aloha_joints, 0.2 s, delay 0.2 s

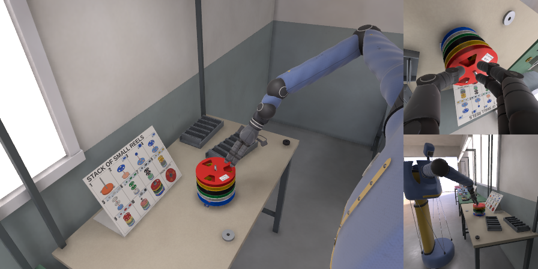R joints 96 72 -118 128 -35 -10 36, 642 -275 196, 36 46 -81, -25 89 39, 24, tips 0 -24 177, 15 22 178, -15 22 178. Torso joints 838. Base. Camera 208 611 1040, 45 -68 -58, -85 -52 -4
[1.682, 1.263, -2.052, 2.228, -0.618, -0.173, 0.633, 0.16, 0.000, -0.024, 0.177, 0.015, 0.022, 0.178, -0.015, 0.022, 0.178, 0.838, 0.000, 0.000, 0.000]

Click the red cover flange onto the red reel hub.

[1.705, 1.073, -2.035, 2.191, -0.759, -0.272, 0.547, 0.16, 0.000, -0.024, 0.176, 0.015, 0.022, 0.178, -0.015, 0.022, 0.178, 0.843, 0.000, 0.000, 0.000]
